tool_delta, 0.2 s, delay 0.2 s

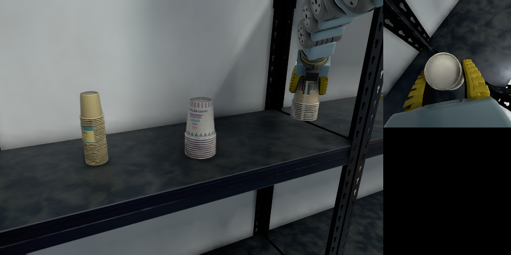R 338 202 863, 20 76 61, 95 0 -30, 60. Camera 316, 0 35 94, 100 0 0

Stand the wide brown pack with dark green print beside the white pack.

R496496497501500499490
